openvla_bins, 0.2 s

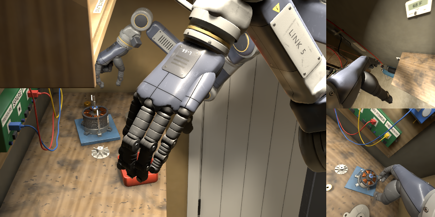R -176 -85 1496, 0 88 48, -99 7 -11, 38, tips 15 20 124, 23 73 125, 7 73 125, -10 40 65, -21 39 59. L -6 46 592, -7 84 53, 66 -36 66, 96, tips 15 12 123, 21 -106 124, 4 -106 125, -13 -107 122, -28 -104 102. Base. Camera 1678, 0 -88 -48

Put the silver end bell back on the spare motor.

158 125 145 128 142 135 103 128 128 128 128 128 128 128 128 128 128 128 128 128 128 128 128 128 128 128 128 128 255 128 128 128 128 128 128 128 128 128 128 128 128 128 128 128 128 128 128
